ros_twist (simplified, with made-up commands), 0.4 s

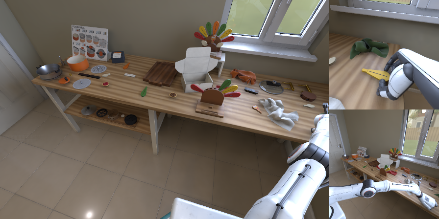R 799 -605 827, 48 -9 -87, -9 -99 5, 19, tips 24 37 155, 24 93 156, 9 62 97, -14 57 87, -30 57 78. Base. Camera 20 176 1600, 66 19 -72, 28 -96 0

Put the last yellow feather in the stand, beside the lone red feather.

twist: {linear: {x: -0.002, y: 0.032, z: 0.077}, angular: {x: 0.17, y: -0.10, z: -0.14}}
gripper: {position: 0.004}
thumb: {thumb_x: 0.000, thumb_y: 0.000, thumb_z: 0.000}
index: {index_x: 0.000, index_y: 0.000, index_z: 0.000}
middle: {middle_x: 0.000, middle_y: 0.001, middle_z: -0.014}
ring: {ring_x: 0.000, ring_y: 0.002, ring_z: -0.011}
little: {little_x: -0.002, little_y: 0.004, little_z: -0.010}
cmd_vel: {linear: {x: 0.000, y: 0.000}, angular: {z: 0.000}}
